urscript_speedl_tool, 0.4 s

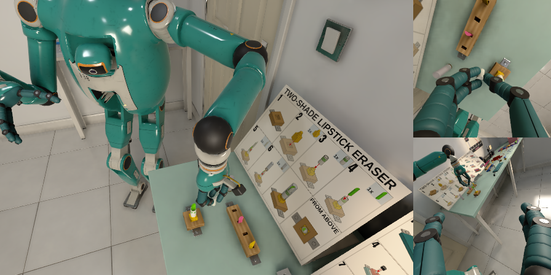R -466 401 494, 81 32 -48, -58 41 -70, 126, tips 0 -75 146, 12 74 147, -12 74 147. L 35 510 320, 6 100 6, -69 8 -72, 2, tips 0 10 146, 12 -10 148, -12 -7 146. Base. Camera 615, 2 68 73, 100 -4 0

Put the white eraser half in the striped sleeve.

speedl(in_tool([0.000, 0.000, 0.000, 0.00, 0.00, 0.00]), a=5) # right
rq_move(0) # right
set_thumb([0.000, 0.000, 0.000]) # right
set_index([0.000, 0.000, 0.000]) # right
set_middle([0.000, 0.000, 0.000]) # right
speedl(in_tool([-0.063, 0.100, -0.020, 0.08, -0.04, -0.13]), a=5) # left
rq_move(255) # left
set_thumb([0.000, 0.000, 0.000]) # left
set_index([0.000, 0.000, 0.000]) # left
set_middle([0.000, 0.000, 0.000]) # left
set_base([0.000, 0.000, 0.000])
